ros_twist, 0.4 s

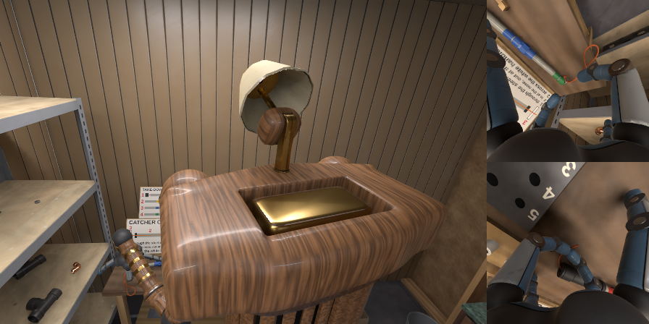R 558 -212 13, 0 0 -100, 24 97 0, 0, tips 0 -7 163, 126 0 171, 0 8 163, -127 0 171. L 554 498 125, 31 -1 -95, -95 2 -31, 55, tips 0 37 167, 146 0 157, 0 -37 167, -146 0 157. Base. Camera -453 298 1127, 86 -33 -39, -33 -94 5

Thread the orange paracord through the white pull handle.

right_twist: {linear: {x: 0.008, y: -0.044, z: 0.085}, angular: {x: -0.01, y: -0.01, z: 0.63}}
right_gripper: {position: 0.000}
right_thumb: {thumb_x: 0.000, thumb_y: 0.000, thumb_z: 0.000}
right_index: {index_x: -0.010, index_y: 0.000, index_z: 0.005}
right_middle: {middle_x: 0.000, middle_y: 0.000, middle_z: 0.000}
right_ring: {ring_x: 0.008, ring_y: 0.000, ring_z: 0.002}
left_twist: {linear: {x: 0.000, y: 0.000, z: 0.000}, angular: {x: 0.00, y: 0.00, z: 0.00}}
left_gripper: {position: 0.055}
left_thumb: {thumb_x: 0.000, thumb_y: 0.000, thumb_z: 0.000}
left_index: {index_x: 0.000, index_y: 0.000, index_z: 0.000}
left_middle: {middle_x: 0.000, middle_y: 0.000, middle_z: 0.000}
left_ring: {ring_x: 0.000, ring_y: 0.000, ring_z: 0.000}
cmd_vel: {linear: {x: 0.000, y: 0.000}, angular: {z: 0.000}}
